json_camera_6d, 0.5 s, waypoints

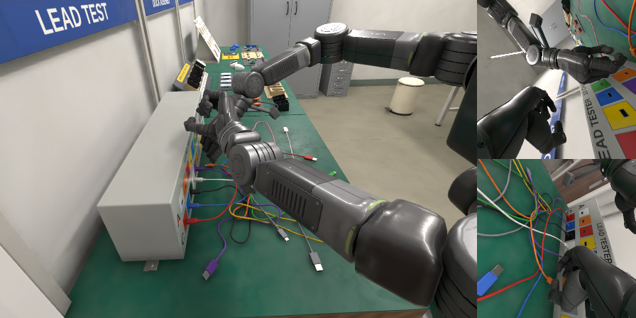R -66 -2 712, -37 69 62, -31 54 -78, 6, tips 17 32 107, 18 63 108, 6 44 75, -10 40 66, -21 39 59. L -104 -101 550, -91 -24 35, -41 69 -60, 10, tips 18 -29 106, 17 -65 108, 6 -43 74, -10 -41 66, -22 -39 60. Base. Camera 431, -2 -83 -56
{"right": {"position": [-0.066, -0.002, 0.712], "rotation": [0.876, 0.482, -0.018, -0.312, 0.538, -0.784], "gripper": 0.006, "thumb": [0.017, 0.032, 0.107], "index": [0.018, 0.063, 0.108], "middle": [0.006, 0.044, 0.075], "ring": [-0.010, 0.040, 0.066], "little": [-0.021, 0.039, 0.059]}, "left": {"position": [-0.104, -0.101, 0.550], "rotation": [0.096, 0.687, 0.720, -0.408, 0.688, -0.601], "gripper": 0.010, "thumb": [0.018, -0.029, 0.106], "index": [0.017, -0.065, 0.108], "middle": [0.006, -0.043, 0.074], "ring": [-0.010, -0.041, 0.066], "little": [-0.022, -0.039, 0.060]}, "base": [0.000, 0.000, 0.000]}

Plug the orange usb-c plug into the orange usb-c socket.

{"right": {"position": [-0.071, 0.005, 0.719], "rotation": [0.867, 0.492, 0.071, -0.246, 0.548, -0.800], "gripper": 0.006, "thumb": [0.017, 0.032, 0.107], "index": [0.018, 0.062, 0.109], "middle": [0.006, 0.044, 0.074], "ring": [-0.010, 0.040, 0.066], "little": [-0.021, 0.039, 0.059]}, "left": {"position": [-0.104, -0.101, 0.549], "rotation": [0.096, 0.687, 0.720, -0.408, 0.688, -0.601], "gripper": 0.009, "thumb": [0.018, -0.029, 0.107], "index": [0.017, -0.064, 0.107], "middle": [0.006, -0.043, 0.074], "ring": [-0.010, -0.041, 0.066], "little": [-0.021, -0.039, 0.060]}, "base": [0.000, 0.000, 0.000]}
